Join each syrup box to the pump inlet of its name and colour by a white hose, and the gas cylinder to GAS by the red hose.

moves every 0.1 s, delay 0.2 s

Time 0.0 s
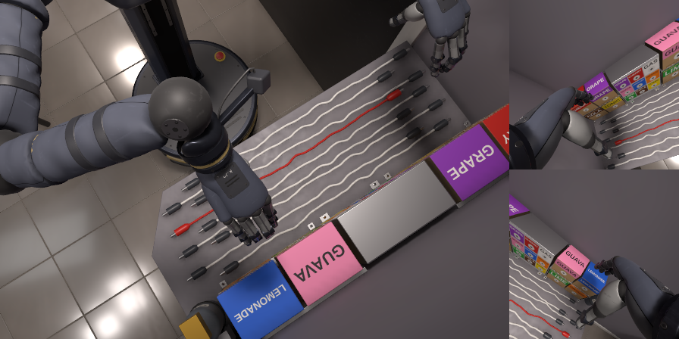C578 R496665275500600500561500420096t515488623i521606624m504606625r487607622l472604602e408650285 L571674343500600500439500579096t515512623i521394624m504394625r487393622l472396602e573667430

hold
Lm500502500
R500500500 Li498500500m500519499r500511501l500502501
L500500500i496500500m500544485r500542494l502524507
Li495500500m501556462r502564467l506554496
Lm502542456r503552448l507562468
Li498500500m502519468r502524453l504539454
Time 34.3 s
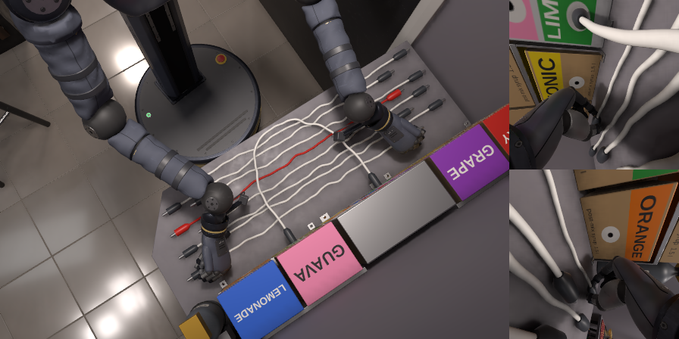C578 R467775242443571458554494416004t513533625i515560626m506543573r490540565l479540558e415730327 L603775330562570534447506585004t513467625i516440626m507456573r491460565l479461558e532723407

R498491506m500500497r500500497l501500498 L494494505m500500497l501499498
R496478512t505526490m500500497l500500498 L492479509t506475490i504526488m500500497r500500497l500500498
R491465519500499500500t504519494i503479492m500500497r500500497l500500498 L488465517501501500500t506477492i502523490m500500497r500500497l500500498
R485459526500498501500t503512496i501486495m500500497l500500498 L483460524501502500500t506485495i501516494m500500497l500500498
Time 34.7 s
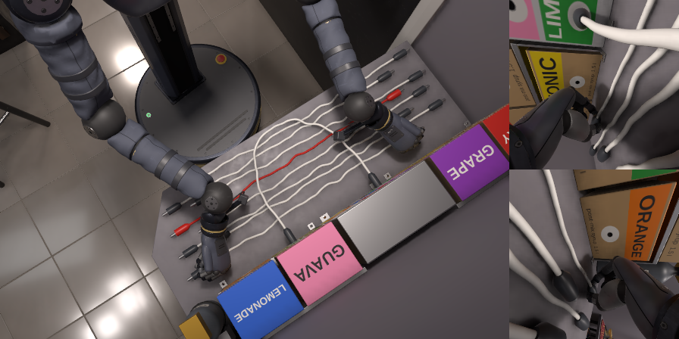C578 R466772244443571458554494416003t513534624i516560626m506544569r490540561l479540555e412731328 L602772332562571534447505585003t511467624i518441626m507456569r491460562l479460556e531725411

R480463532500498501500t503513496i501484495m500500497r500501497l500501498 L479463531501503500500t506486496i500514495m500500497r499500497l500499498
R478470536500498502500t503517494i502482493m500500497l500501498 L477469535501503500500t506484495i497517493m500500497l500499498e501506541
R476480541501497502500t504520493i504480492m500500497r500501498l500501498 L475479539502502500500t506480494i502519493m500500497r500499498l500499498e498505543
R475488544501497502500t503522492i504477491m500501498r500501498 L473487542502502499500t504477492i504521491m500499498e494504545
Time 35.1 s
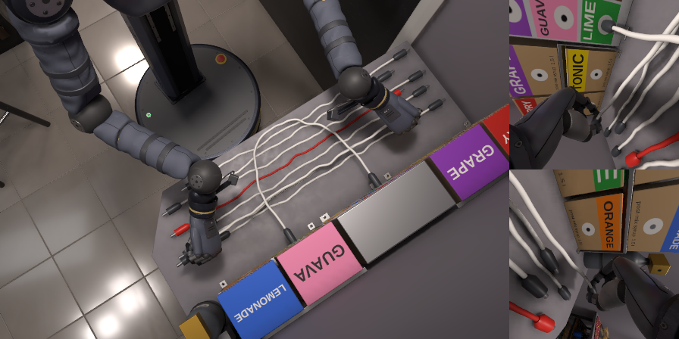C578 R459756256444571456557495418004t513533625i515560626m506544566r490540558l478540553e401733334 L594756342563570532450505587004t514468625i517441626m507456565r490460558l479460553e531728427

R474492546500498502500t503525490i504475489m500501498l500501499 L471491544502502499500t502475491i504523490l500499499
R473493547500498502500t504527489i504473488r500502499e465497525 L470493544502502500500t502473489i502527487r499499499
R473493546500497502500 L470493543502503500500
R477492543500497502500 L470492540502504500500t505474490r499498499
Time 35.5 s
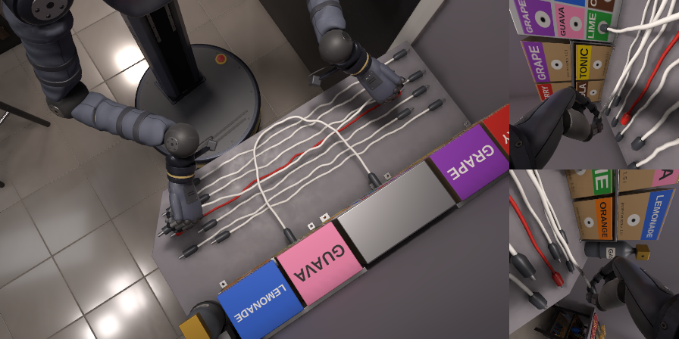C578 R449751275445570454561496421003t513534624i517560626m506545563r490541556l478541551e385733345 L581751360565569531454503589004t514467625i520441626m507455563r491459557l478459551e527729447

R492483531501494503500 L472486529503507499500t507474490i503526488
R510474515501491504500 L476478513505511499500
R526471495501490505500 L485474492507514499500
R535472481502490505500t505523492i505476490 L493472474507516498500
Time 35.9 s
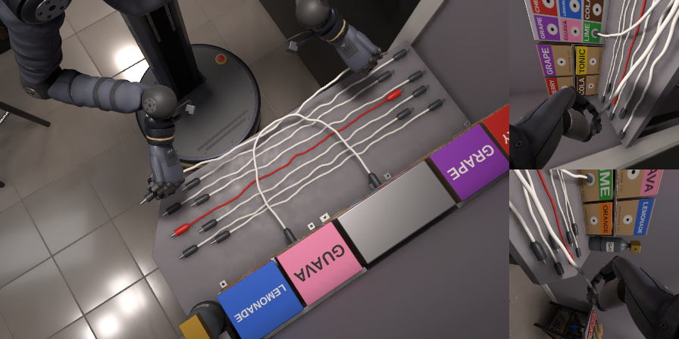C578 R442744290446568450567499426003t512534624i516560626m506545562r490543556l478542551e378731350 L569745374568568527463500593004t513467625i516441626m507455563r490458556l478458551e525725462

R538472475502490505500t504516495i503483494e540503463 L497471466507516498500
R537473475501489504500t504514496i503485495 L497472467507516499500t503480493i503519493m500500499
R536474479501488505500t503513496i502486495 L496475469507517499500t502487496i502512496l500500499
R535477484501486505500t503516495i503484494 L496479472507517499500t502484495i502515495
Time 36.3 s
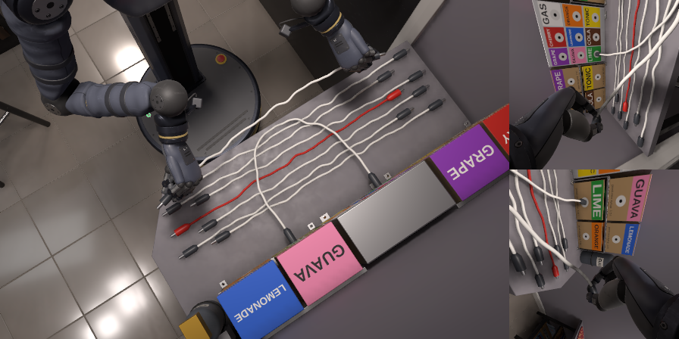C578 R457732283450565443578505437004t513533625i515560626m506545562r490543556l478542551e395732336 L566733363575563517485491598004t515467625i516441626m507455563r490457556l478458551e535724451

R534484490501484506500t503519494i503481493 L497487475507517499500t502482494i503518493
R530491494502484506500t503521493i504479492 L497494477506517498500t503479493i504521492
R526496498502483506500t503524491i503477490 L497499478506517498500t503477491i504523490
R524498501501483506500t504526490i504474489 L496501480507516499500t503474490i504525489
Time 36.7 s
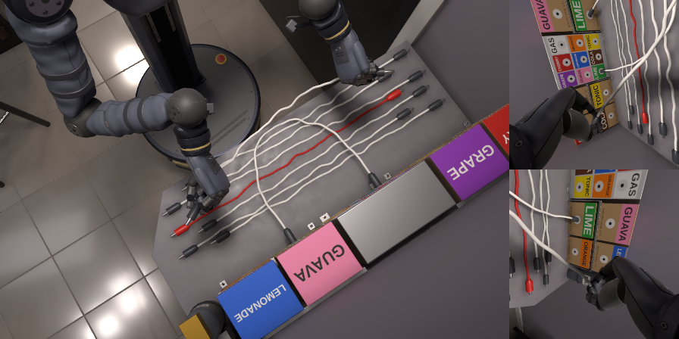C578 R473723276457562434588514455004t513533625i516560626m506545562r490543556l478542551e407730326 L564725351579561504510480597005t514467625i516441626m507455562r490457556l478458550e543721442

R522499502501483507500t505526489i500473487 L496503481507516499500t504474489i502526487
R522500502502483507500t509517494i495481491 L497505481506517499500t506475490i498526487
R523500502502483506500t511511497i500487495 L498507482506517499500t509475491i501526488
R523500502502483506500t511514496i502486495 L498507482506517499500
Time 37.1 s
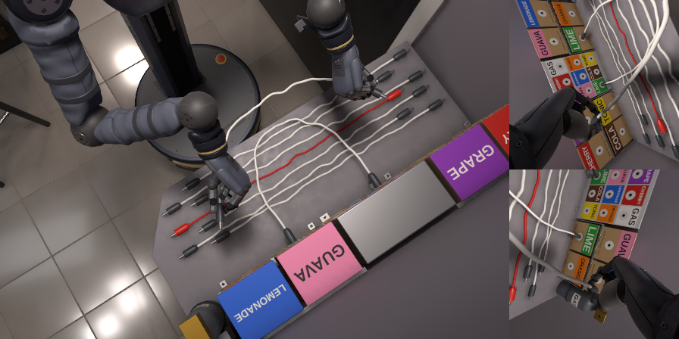C578 R484722276469559426595524479002t508534624i516559626m506545562r490543556l478542551e410727321 L563726341580559491533470589003t510466624i517441626m507455562r490457556l478458550e548717437

R522500501502483507500t507519494i502484494 L497506481507517499500
R522500501502483507500t502521493i503482493 L497506480507517498500
R522501500502483506500t501524492i504479492 L499509478507517498500
R523502499502483506500t501526490i504476490 L502512475506516499500t507473489
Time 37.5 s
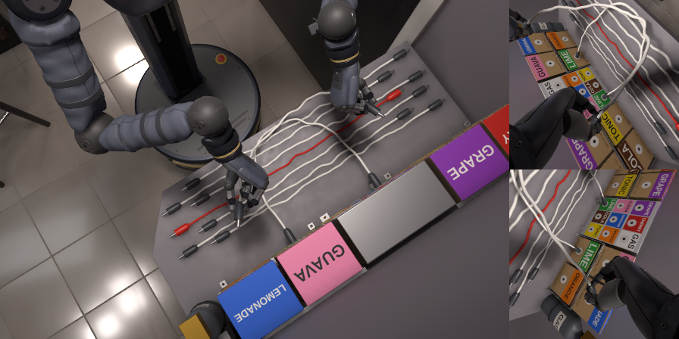C578 R494722277482559421594535505005t517532625i516559626m506545562r490543556l478542551e415723315 L562729332577559476553460575004t513467625i517441626m507455562r490457556l478458550e552713432

R524505497501483507500t502528489i505474488 L507518469506515499500
R526508494501483507500t503526489i502473487 L511523465505513499500
R525511490502485506500t506526490 L514524466504510500500
R524513488502486505500 L514523469502507500500
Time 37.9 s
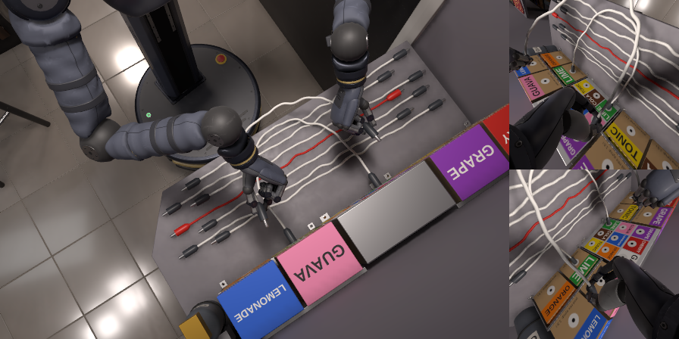C578 R505724276497559419585544528003t512534624i517560626m506545562r490543556l478542551e420719310 L564736320572560465568452556004t514467625i517441626m507455562r490457556l478458550e554710422

R520513489501488504500 L511519476501504500500
R514510492501492503500 L508514483501503500500
R507505496501496501500t505524491i503477490 L504507491
Rt505521493i503479492 Lt503480493i502519492
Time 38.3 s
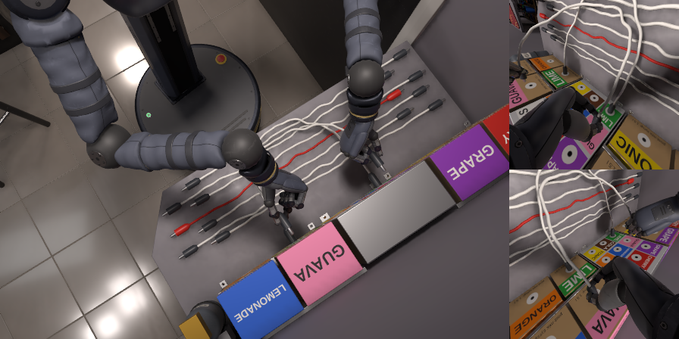C578 R515730271507561421575550545004t513533624i516559626m506545562r490543556l478542551e425715307 L569745307568561460572450548004t515467625i517441626m507455562r490457556l478458550e553708412

Rt505513496i500486495r499501499 L500500501t503483495i502517494
Lt502487496i501513495
Ri499486495
hold
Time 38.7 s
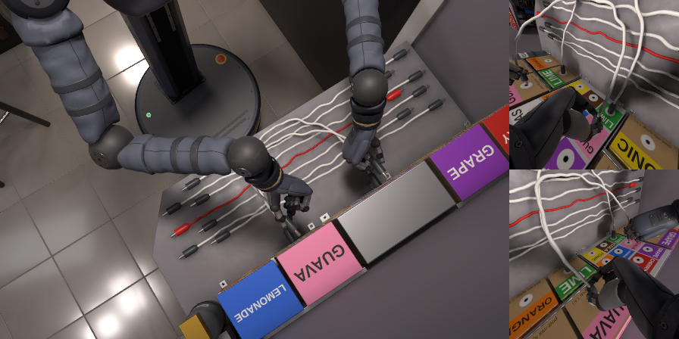C578 R517730271509561421573549547004t513533625i518560626m506545562r490543556l478542551e425715307 L570746306568561460573450547005t515468625i516441626m507455562r490457556l478458550e553708412

hold
hold
Rt501514496
hold
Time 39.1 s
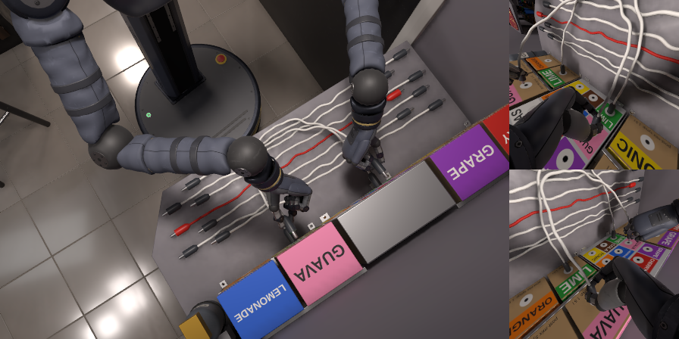C578 R517731271509561421573549547005t516533625i516560626m506545562r489543555l478542551e425715307 L570746306568561460573450547005t515468625i516440626m507455562r490457556l478458550e553708412

hold
R501500500 Lt500487496
R501501500t500514496
hold
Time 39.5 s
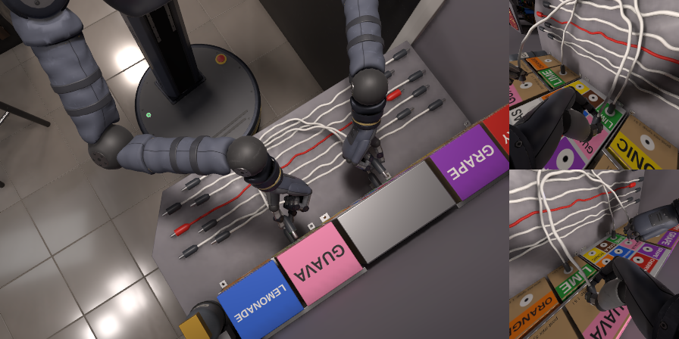C578 R516731271509561421573549547005t516532625i516560626m506545562r489543555l478542551e425715307 L570746306568561460573450547005t515468625i516440626m507455562r490457556l478458550e553708412

hold
R500501500
R500501500501500501500
hold
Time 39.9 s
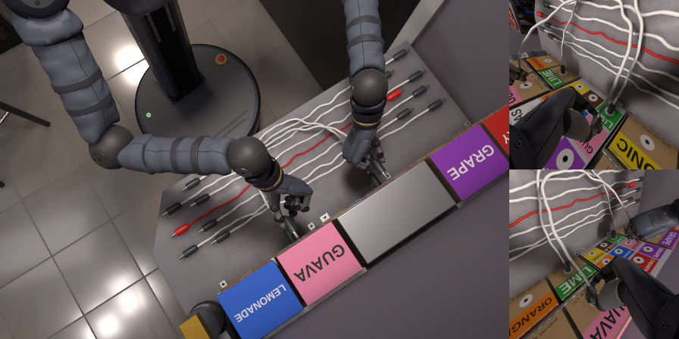C578 R517731271509561421573549546005t515532625i516560626m506545562r489543555l478542551e425715307 L570746306568561460573450547005t514468625i516440626m507455562r490457556l478458550e553708412

hold
R500500500
hold
Rt500514496
hold
